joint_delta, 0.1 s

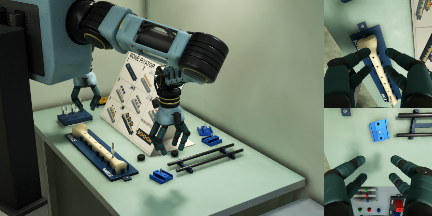R joints 42 83 -83 136 -125 68 -102, 273 -278 141, 0 0 -100, 95 -31 0, 43, tips 19 -29 131, 19 30 132, -19 29 131, -19 -29 131. L joints 77 55 -112 118 -113 64 32, 360 193 126, -1 -2 -100, 80 -61 1, 24, tips 18 20 131, 19 -20 131, -19 -20 131, -19 20 131. Torso joints 907. Base. Camera -747 -1120 795, 71 60 -37, 65 -76 0

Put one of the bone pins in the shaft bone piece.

R500500500500500501500500i500500500m500500500r500500500 L493555523458526494597500t500500500i500500500m500500500r500500500 B500500500
